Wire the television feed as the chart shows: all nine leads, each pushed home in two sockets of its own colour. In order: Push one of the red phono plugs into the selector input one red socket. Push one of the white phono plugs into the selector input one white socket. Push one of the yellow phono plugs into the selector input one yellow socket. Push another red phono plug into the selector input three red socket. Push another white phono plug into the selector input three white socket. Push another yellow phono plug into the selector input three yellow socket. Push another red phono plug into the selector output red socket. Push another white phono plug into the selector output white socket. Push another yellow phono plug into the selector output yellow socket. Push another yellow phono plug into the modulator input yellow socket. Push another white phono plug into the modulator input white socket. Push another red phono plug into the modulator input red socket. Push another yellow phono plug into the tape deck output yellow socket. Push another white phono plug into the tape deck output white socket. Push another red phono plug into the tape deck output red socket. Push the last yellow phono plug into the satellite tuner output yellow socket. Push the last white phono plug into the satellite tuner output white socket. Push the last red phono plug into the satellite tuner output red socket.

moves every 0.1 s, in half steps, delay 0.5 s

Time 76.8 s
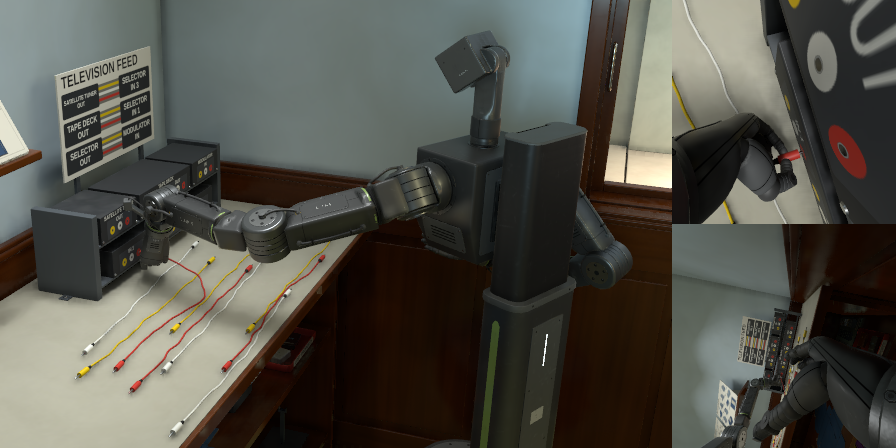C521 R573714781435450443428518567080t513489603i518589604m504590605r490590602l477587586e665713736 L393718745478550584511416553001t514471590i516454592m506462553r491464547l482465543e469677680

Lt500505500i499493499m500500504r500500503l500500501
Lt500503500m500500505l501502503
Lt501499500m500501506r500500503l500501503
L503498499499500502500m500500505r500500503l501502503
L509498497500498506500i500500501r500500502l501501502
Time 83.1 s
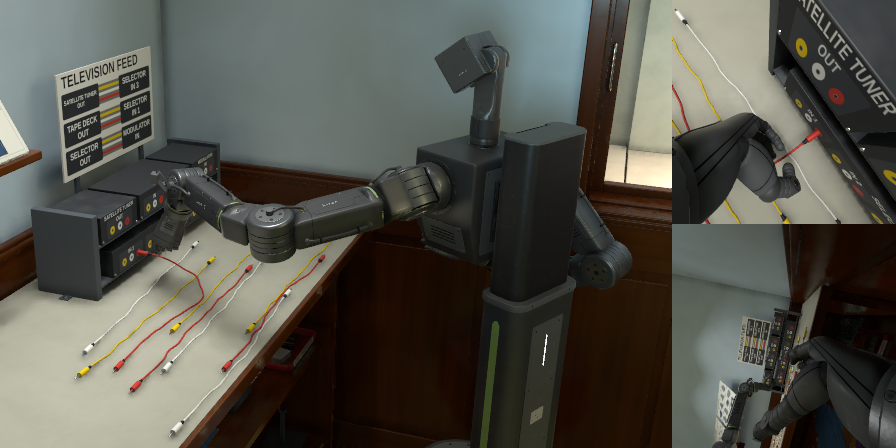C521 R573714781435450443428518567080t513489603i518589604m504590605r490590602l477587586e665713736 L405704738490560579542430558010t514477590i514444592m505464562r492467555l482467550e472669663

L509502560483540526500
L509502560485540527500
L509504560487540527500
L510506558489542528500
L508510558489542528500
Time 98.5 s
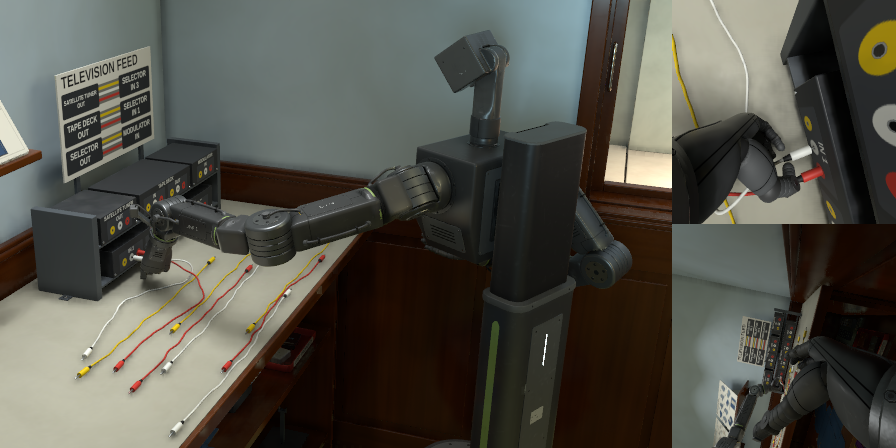C521 R573714781435450443428518567080t513489603i518589604m504590605r490590602l477587586e665713736 L394718736471545584516416551010t514476590i514445592m506464562r492467555l482467550e472673667

Lt500497500i500504499
Lt500500499i500501499
Lt501491495i502509494m500500499r500499499l500500499
Lt501495497i501506496m500500498r500499498l500500498
L497498501i501505497
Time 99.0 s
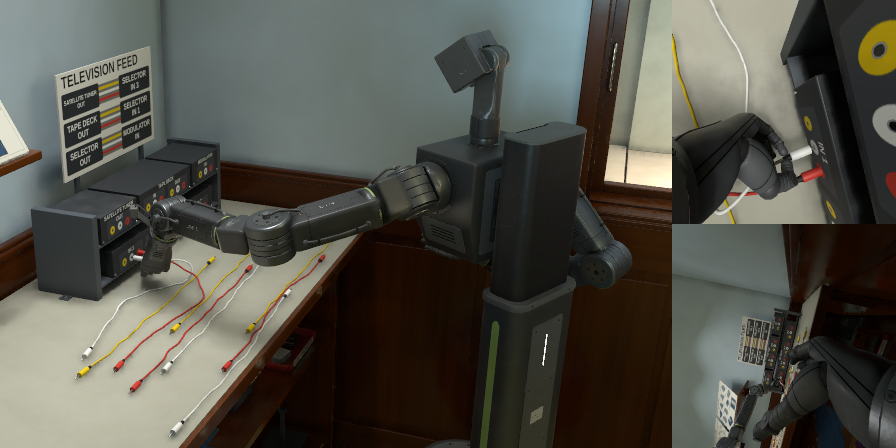C521 R573714781435450443428518567080t513489603i518589604m504590605r490590602l477587586e665713736 L394718736471545584516416551000t514471591i516454592m506464562r492467555l482467550e472673667

L492498504t501495498i501506497m500500498
L488496504t501494498r500500499l500499499
L486496504t501493497i501507496m500500498r500500498l500499499
L484496505i502508496l500499498
L482496504t502492496i502509495
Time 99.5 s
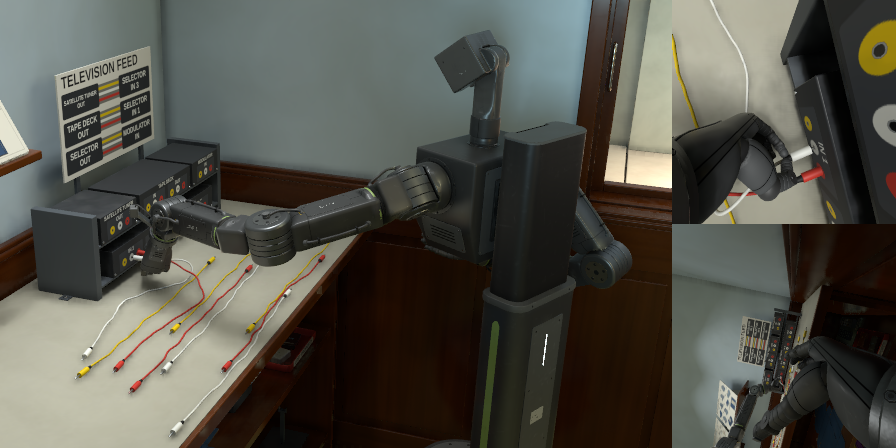C521 R573714781435450443428518567080t513489603i518589604m504590605r490590602l477587586e665713736 L394718736471545584516416551000t514471590i516456592m506464561r492466554l482467549e472673667

L482496504t502491496
L485498506i502510494m500500499
Lt502490495
L488496504i502511493r500499499
L494498504t502489494
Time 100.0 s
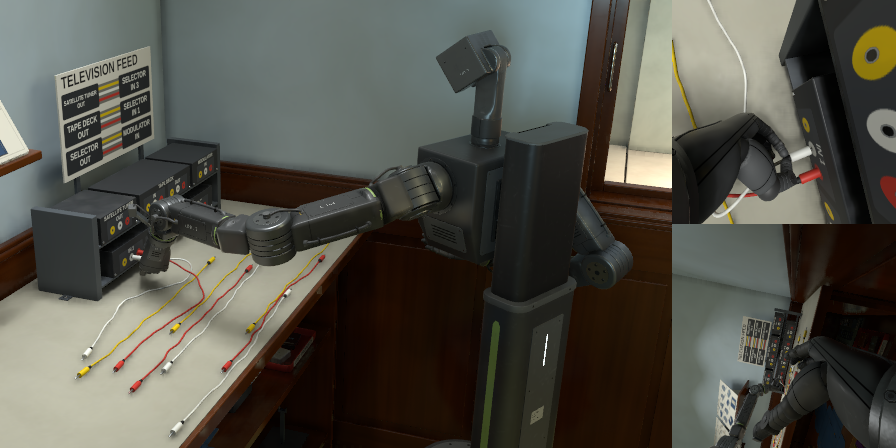C521 R574714780435450443428518567080t513489603i518589604m504590605r490590602l477587586e665713736 L393718736471545584516416551000t514471590i516456592m506463558r492466552l482466547e471674668

L501498503i502512492m500500499
L503498503t501493496i501507495m500500501r500500501
Lt501500500i500497499m500500503r500501503l501501502
Lt501506502i499490500m499500505l500501503
Lt501508502i499488500r500502503l500501503
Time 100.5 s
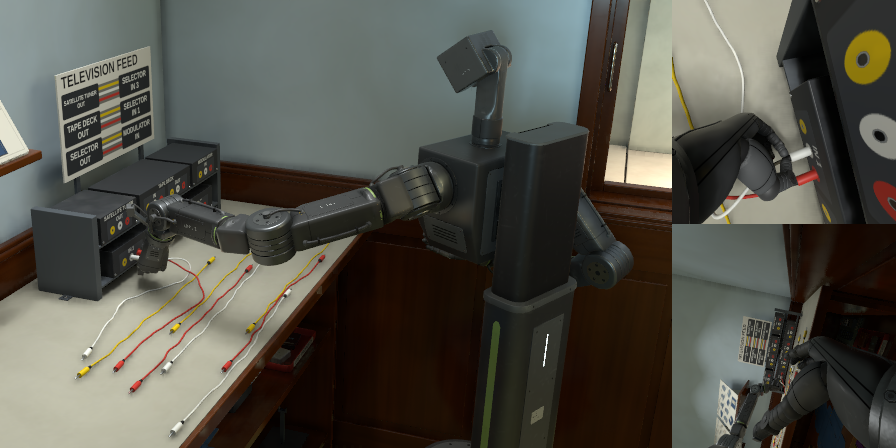C521 R574714780435450443428518567080t513489603i518589604m504590605r490590602l477587586e665713736 L392718736471546584516416551000t514470590i516456592m506463557r492466551l482466546e471674670

Lt500507501r500500502
Lt500503499i499496500m500500501r500500502l500500501
Lt500500499
Li500501500
hold
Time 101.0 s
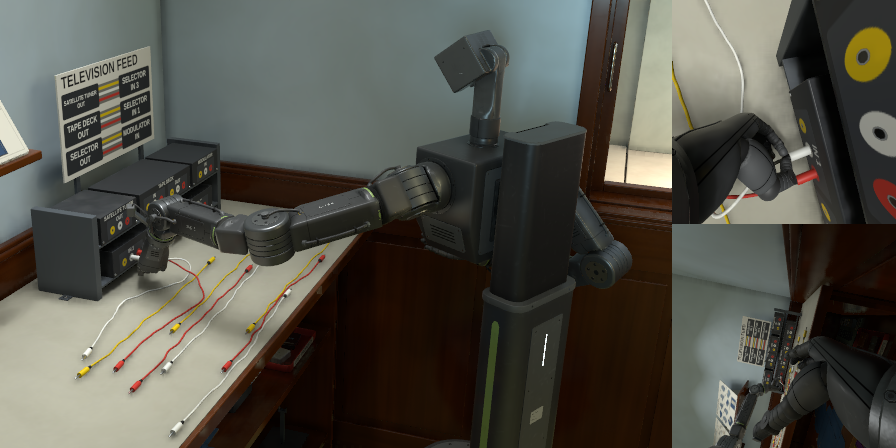C521 R573714781435450443428518567080t513489603i518589604m504590605r490590602l477587586e665713736 L392718736470545584516416551000t514471590i516453591m506464560r492466553l482467548e471674669

hold
L504490487
L509478473
L518462460497504501500
L528450455492510504500
L532450462487522506500
L530456472482532509500
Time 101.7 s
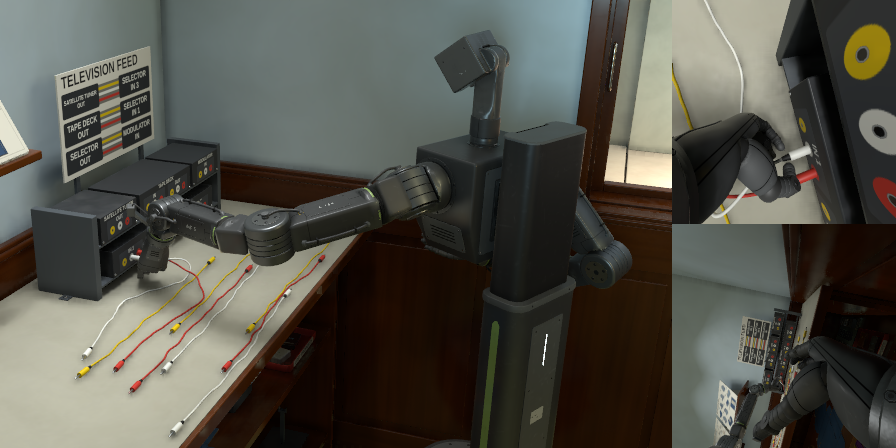C521 R573714781435450443428518567080t513489603i518589604m504590605r490590602l477587586e665713736 L392718737471545584516416551010t515477591i515445591m505464562r492466555l482467550e471674669

L529462482478538509500
L528466491477540511500
L532470500477540511500
L535474508478540514500
L535480514480540516500
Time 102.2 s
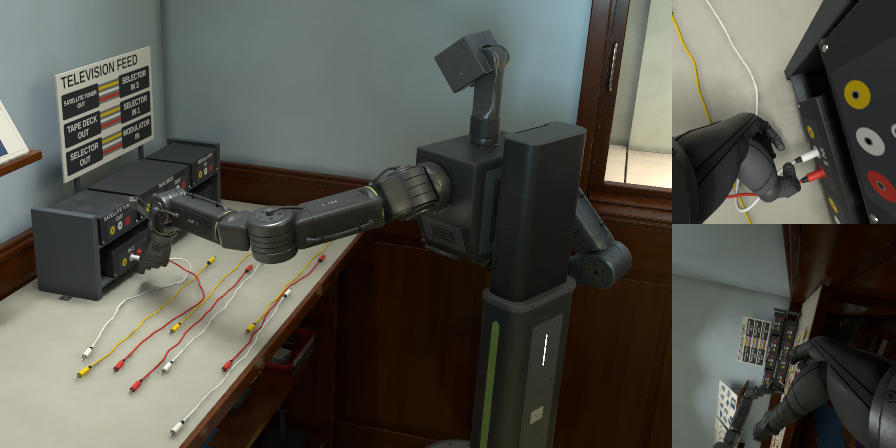C521 R573714780435450443428518567080t513489603i518589604m504590605r490590602l477587586e665713736 L396711729474548584520418553010t515477591i515445591m505464562r492466555l482467550e473669661

L535484520482540517500
L533490526482540517500
L532492530483540520500
L531496532483540520500
L531496534484540522500
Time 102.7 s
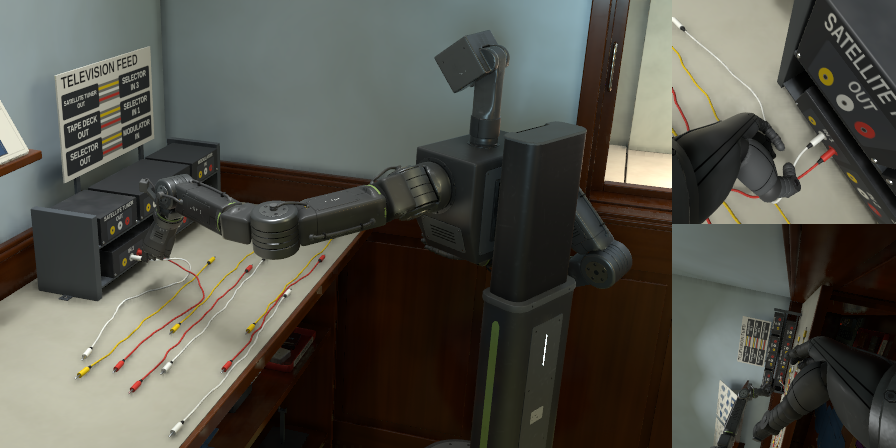C521 R573714781435450443428518567080t513489603i518589604m504590605r490590602l477587586e665713736 L402705727492559580542429557010t515477591i515445591m505464562r492466555l482467550e474665658

L530498536486540523500
L530500536488540523500e497496503
L530504537490540522500e500498500
L528504537490540524500e500500500
L528506535492540525500
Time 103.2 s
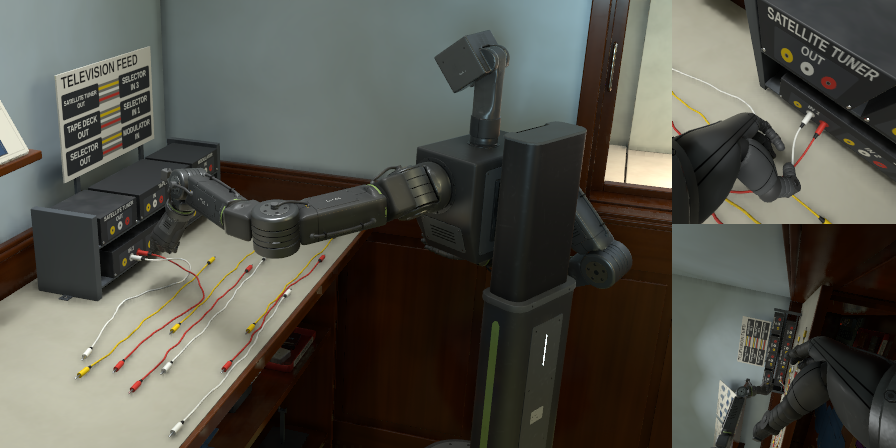C521 R573714781435450443428518567080t513489603i518589604m504590605r490590602l477587586e665713736 L409704732505569572566443550010t515477591i515445591m505464562r492466555l482467550e475665657

L528506535492540525500
L528510535494540525500
L526512534495540526500
L527516532498540525500
L526520530500540525500
